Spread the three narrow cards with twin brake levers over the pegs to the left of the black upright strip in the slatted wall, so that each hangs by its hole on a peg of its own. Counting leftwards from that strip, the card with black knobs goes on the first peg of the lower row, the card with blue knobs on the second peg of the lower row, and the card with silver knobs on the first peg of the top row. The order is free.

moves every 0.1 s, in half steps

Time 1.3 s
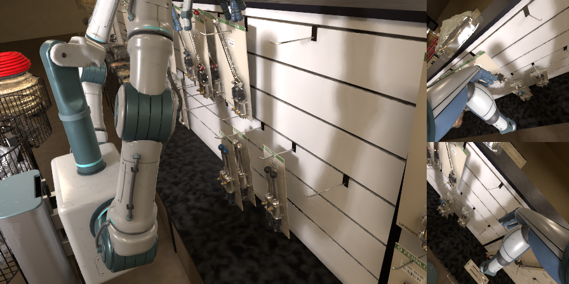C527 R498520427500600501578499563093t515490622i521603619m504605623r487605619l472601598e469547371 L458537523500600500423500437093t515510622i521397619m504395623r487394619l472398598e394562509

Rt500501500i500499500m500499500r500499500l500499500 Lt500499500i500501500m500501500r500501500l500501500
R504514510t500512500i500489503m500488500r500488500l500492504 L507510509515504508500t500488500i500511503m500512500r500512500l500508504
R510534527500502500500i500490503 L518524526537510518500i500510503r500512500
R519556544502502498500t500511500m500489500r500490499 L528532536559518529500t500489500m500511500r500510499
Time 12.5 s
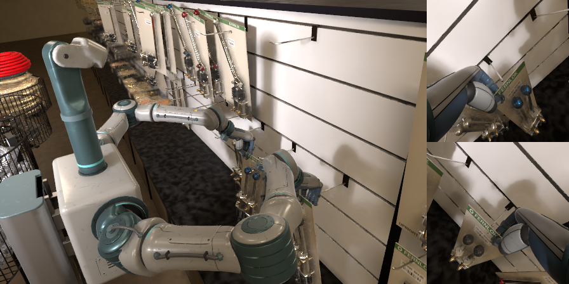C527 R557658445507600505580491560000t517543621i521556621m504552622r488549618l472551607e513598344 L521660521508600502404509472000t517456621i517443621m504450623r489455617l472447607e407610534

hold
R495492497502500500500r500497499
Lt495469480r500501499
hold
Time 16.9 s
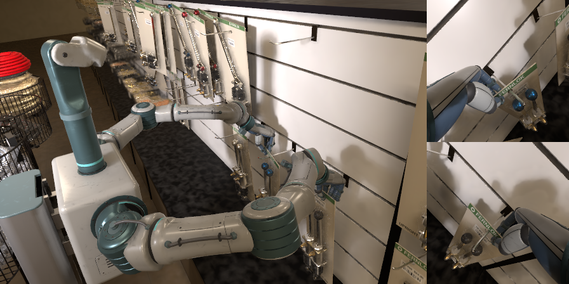C527 R577662454507600506580491560000t517543621i521556621m504552622r487548618l472551607e518601358 L541661530509600501401509488000t515459622i523446621m504448623r488451618l472447607e425612529

hold
Lt496466478i498513495
R498494498 Li499516493
hold
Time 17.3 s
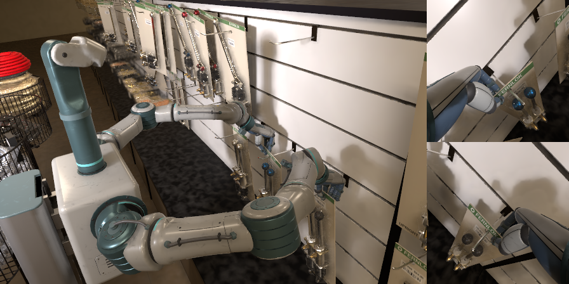C527 R577662454507600506580491560000t517543621i521556621m504552622r487548618l472551607e518600358 L541662530509600501401509488000t514458621i519445621m504448623r488451618l472447607e425612529

R500494500502500500500
Li502520492
R498492498 Lt498467479i503521491
Li501520492
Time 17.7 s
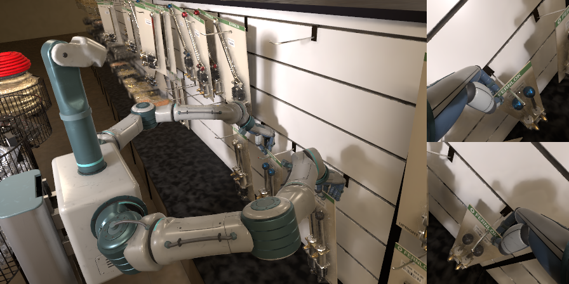C527 R577662454507600506580490560000t517543621i521556621m504552622r487548618l472551607e518600358 L541662531509600501401509488000t514458621i520445621m504448623r488452618l472447607e425612529

Li500518493
Li499516493m501516491
R498492498
Lt498466478i501517493r501505497
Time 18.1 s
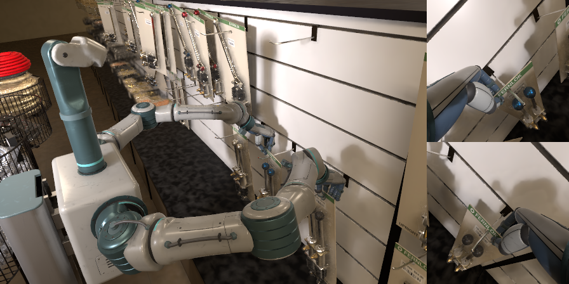C527 R577662454507600506580491560000t517543621i521556621m504552622r487548618l472551607e518600358 L541662531509600501401509488000t514459622i520445621m505448623r488452618l472447607e425612529

hold
Li501518492
Li503520491r500503498
R498498498t501522488i500487495m500495497r501499500 L498500498t497480490i501512496m500509496r500502499
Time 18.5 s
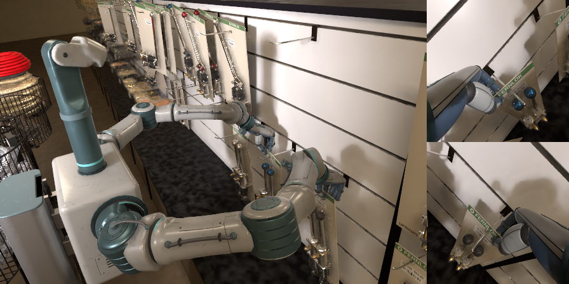C527 R577662454507600506580490560000t517543621i521556621m504552622r487548618l472551607e518600358 L541662531509600501401509488000t514459622i521445621m505448623r488451618l472447607e425612529

Rt500502499i500499500m500499500r500499500 Lt499498499i496502499m500501499r500501500
Rt500498500i499502500m500502500r500502500l500502500 Lt500502500i497498500m500498500r500499500l500498500
Rt500496500i499503501m500504500r499504500l500504501 Lt499503500i498496501m500496500r500496500l500496501
Rt499491499i500508501m500509500r499512500l500511501 Lt500509499i498490501m501492499r500488500l500488501
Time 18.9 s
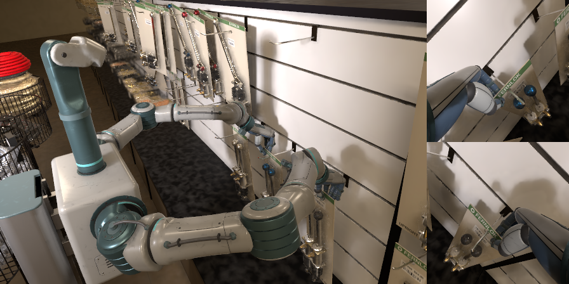C527 R577662454508599507580490559004t517539622i521559622m504556622r487551618l472555607e518600358 L541662530509600501401509488004t513462622i517442622m505445624r488448618l472444607e425612529

Rt498484500i500513501m500513501r500515501l499516501 Lt501515499i500486501m500485499r500483502l500488501
Rt498488500i500508500r501510500l500514500 Lt501511500i502492501m500488500r500487501
Rt499494501i500503500r501509501 Lt501505501m499493500r500492501l501495500
Rm500502500 Ll500495500
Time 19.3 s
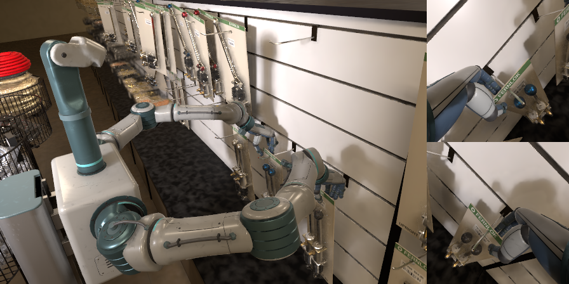C527 R577662454507600507580490559027t515526622i521569623m504567623r488566619l472570608e518600358 L541662530509600501401509488028t515474622i519432623m504431623r488433619l473432608e425612529

Rm500501500 Li502500500
Rr500502500 Lr500499500l499497500
hold
hold
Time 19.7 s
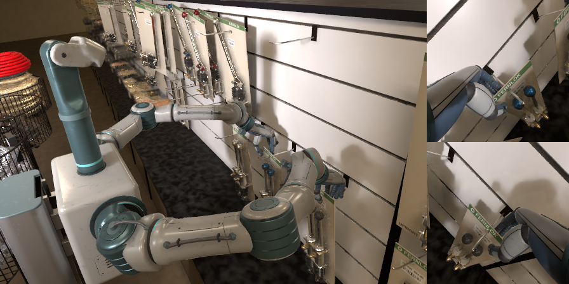C527 R577662454507600507580490559027t515526622i521569623m504568623r488569619l472571608e518600358 L541662530509600501401509488028t515474622i521432623m504431623r488431620l472428608e425612529

Ll500499500
R498490500498500500500 L498488500
R498472498 L498466498
R493452495 L492446501
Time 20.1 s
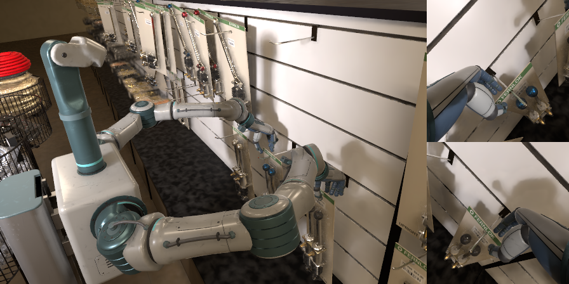C527 R577658454507600506580491560027t515526622i521569623m504568623r488569619l472571608e517599358 L540657530509600501401509488028t515474622i521432623m504431623r488431620l472428608e425611529

R486442488 L485440506502498498500
R472448478 L473450522505494495500
R451466459e483492444 L453474550509488491500e444502517
R437482445498500500500e477500429 L440494568510484488500e426514522
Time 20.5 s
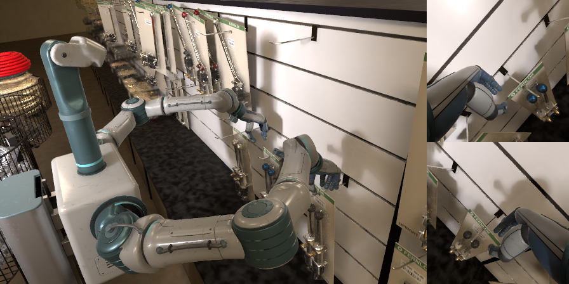C527 R568649447507600506580491559027t515526622i521569623m504568623r488569619l472571608e514595350 L533648538514599507403515482028t515474622i521432623m504431623r488431620l472428608e417608532

R432486442e472504427 L436500573512484488500
R432486442 L436500573514484486500
R436488443498500500500 L436500573514484486500
R443490448 L436500573512484488500
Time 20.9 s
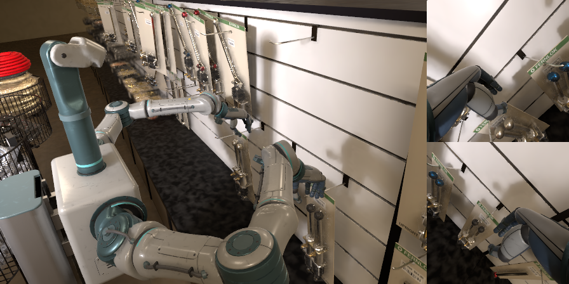C527 R554646434508600506580490559027t515526622i521569623m504568623r488569619l472571608e507597334 L519648555523595519408528472028t515474622i521432623m504431623r488431620l472428608e400611534

R453494459 L437500575512484488500
R470496474 L437502575512484488500
R486500488 L437502575512484486500
L457504572512486488500
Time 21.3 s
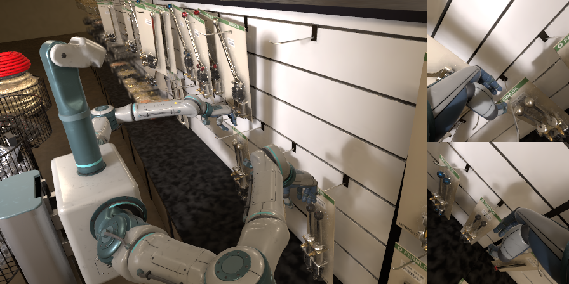C527 R548645430507600505580491560027t515526622i521569623m504568623r488569619l472571608e503599327 L505648572529590531415540465028t515474622i521432623m504431623r488431620l472428608e386614534

R500500502500500500500 L491508562509490493500
R502500502 L522510547505494495500
L535508531
L531506517
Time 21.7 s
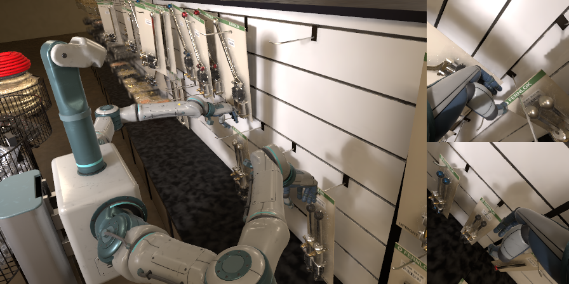C527 R548645430507600505580491560027t515526622i521569623m504568623r488569619l472571608e503599327 L510650581531588535418543463028t515474622i521432623m504431623r488431620l472428608e389614534

L515502508
hold
hold
hold
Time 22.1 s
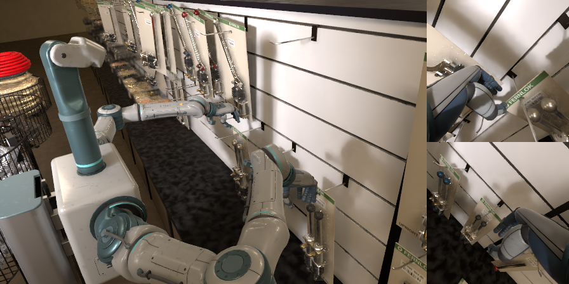C527 R548645430507600505580491560027t515526622i521569623m504568623r488569619l472571608e503599327 L511650582531588535418543463028t515474622i521432623m504431623r488431620l472428608e392614534

hold
L502500500
R504502499 L502502502
L502504502
R502502500
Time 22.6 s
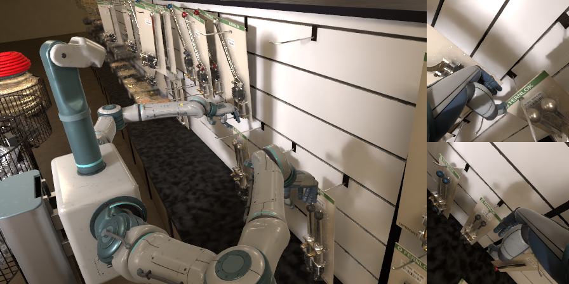C527 R549645430507600505580491560027t515526622i521569623m504568623r488569619l472571608e503599327 L511650582531588535418543463028t515474622i521432623m504431623r488431620l472428608e392614534

L502500500
hold
hold
L502522502t500494500i500506500m500506500r500505500l500502500
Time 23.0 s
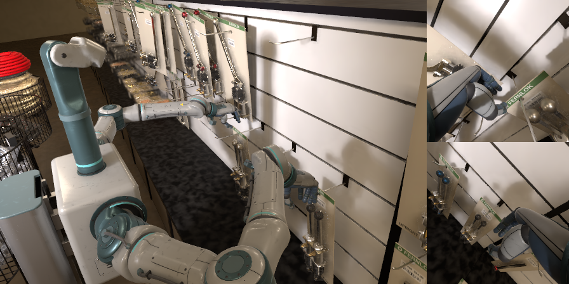C527 R549645430507600505580491560027t515526622i521569623m504568623r488569619l472571608e503599327 L511651582531588536418544463027t515474622i521432623m504431623r488431620l472428608e392614534

L507544503
L509552505t500494500i500506500m500506500r500505500l500502500e510518502
L509546503t500495500i500505499m500506500r500505500l500503500
L504528501t500495500i500505499m500506500r499505500l500503500
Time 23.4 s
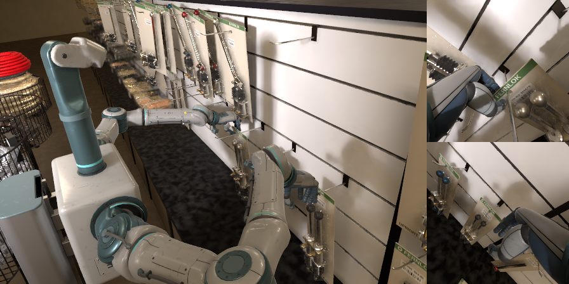C527 R549645430507600505580491560027t515526622i521569623m504568623r488569619l472571608e503599327 L513661583531588535418543463011t515466622i521440622m504440623r488439620l472431608e395617535

Lt500495500m500506500r500505500
Lt500500499i500501500m500506500r500506500l500503500
L500500500i501503499m500506499r500506500l500506500
Lt500501499i501503499r500506500l500507500
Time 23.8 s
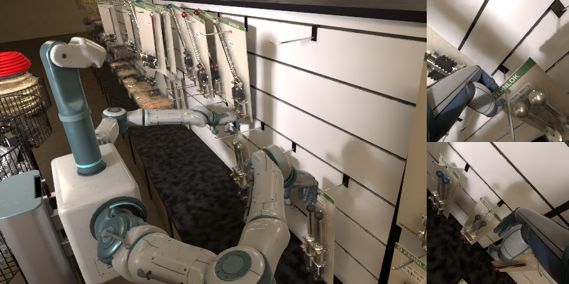C527 R549645430507600505580491560027t515526622i521569623m504568623r488569619l472571608e503599327 L513661583531588535418544463005t515466622i521444621m504447623r487446620l472437608e395617535

Lm500502500l500507500
Li500496501m500500501r500501499l500507499
Ll500506499
hold
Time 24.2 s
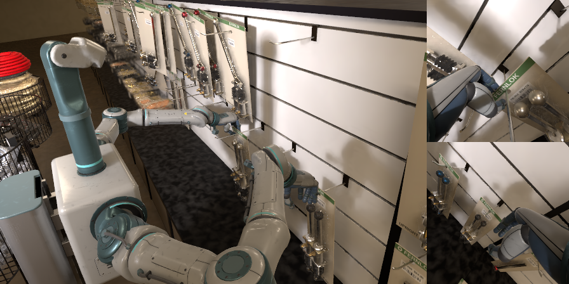C527 R549645430507600505580491560027t515526622i521569623m504568623r488569619l472571608e503599327 L513661583531588535418543463007t515466622i521441622m504448624r487446619l472445607e395617535

Lm500500499
Lt501492498i499498500m500504498
Lt503477490i499507498m501508496r501503499
Lt505465480i499516494m501512494r501505498
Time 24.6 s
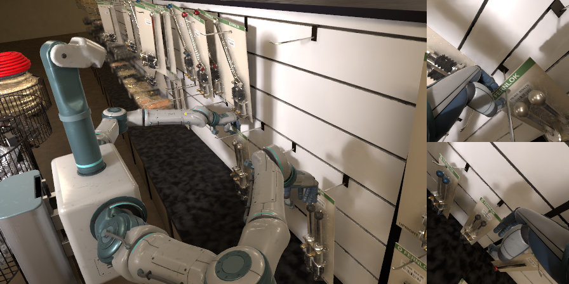C527 R549645430507600505580491560027t515526622i521569623m504568623r488569619l472571608e503599327 L513662583531588536418543463001t515462621i520445621m504449623r488446619l472446607e395617535

Lt506463477i499518493m501513493r501506497
L500496500t505466479i500512495m501515492r501507497
L493488497l500501500
L485482492i500512495r500504498
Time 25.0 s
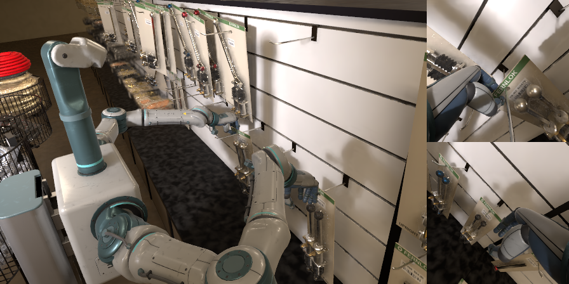C527 R549646430507600505580491560027t515526622i521569623m504568623r488569619l472571608e503599327 L512662582530589535417543463000t517460620i522446620m504450622r488451618l472446607e394617535

L470482487r500502499
L458484480t504465479i499516494m502515493r500500501l500502500
L452486475
L447484472i502518493m502515492r500501500
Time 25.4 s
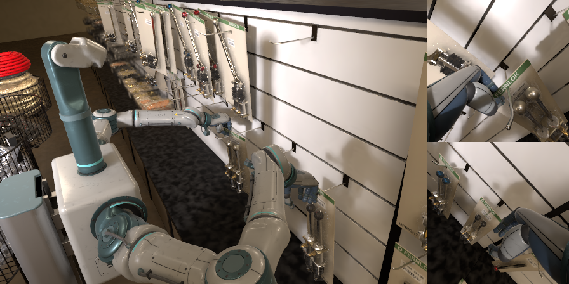C527 R549645430507600505580491560027t515526622i521569623m504568623r488569619l472571608e503599327 L503660578530588536418543463000t516461621i517447620m504451623r488451618l472448607e385617534

L447488472
L449490474t504463477i502515494r500503499l500501500
L454488477
L456482479
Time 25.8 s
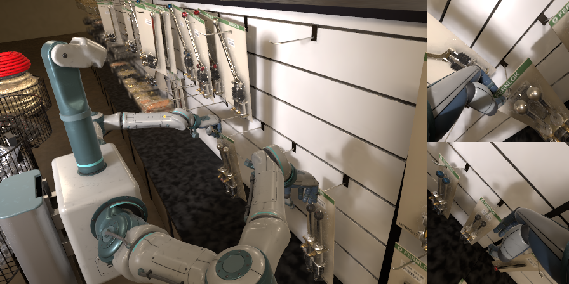C527 R549646430507600505580491560027t515526622i521569623m504568623r488569619l472571608e503599327 L492659573530589535418543463000t517461621i517448620m504451623r488452618l472449606e373618530

L461480482
L463478482
L458476476t502463477i503515494
L453474469
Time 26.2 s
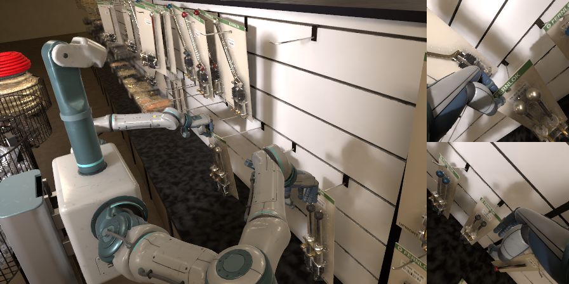C527 R549646430507600505580491560027t515526622i521569623m504568623r488569619l472571608e503599327 L483656569530589536418543463000t516461621i517448620m504452623r488452618l472449606e364619526

L468458461e463496482
L492436451500502498500
L511420444500504498500
L523412442502504498500
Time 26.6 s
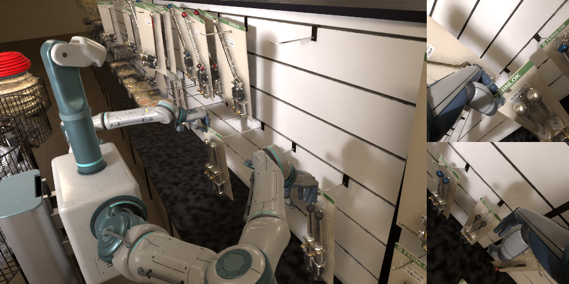C527 R549646430507600505580491560027t515526622i521569623m504568623r488569619l472571608e503599327 L482642559531588535417543464000t516462621i517448620m504452623r488452618l472449606e360618524

L527408441502504498500
L527408441501504496500
L528408443501504496500t501463477i502516493m502515491
L527408441
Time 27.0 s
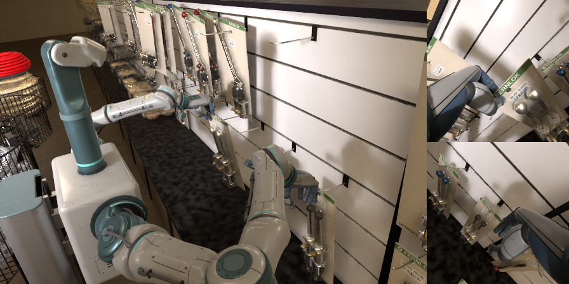C527 R549646430507600505580491560027t515526622i521569623m504568623r488569619l472571608e503599327 L489624546533588534417544467000t516461621i521447620m504451623r488452618l472449606e367616527

L525410441502504498500i501515493
L525408441i498512495
L525408441502504498500
L527408441i499515494
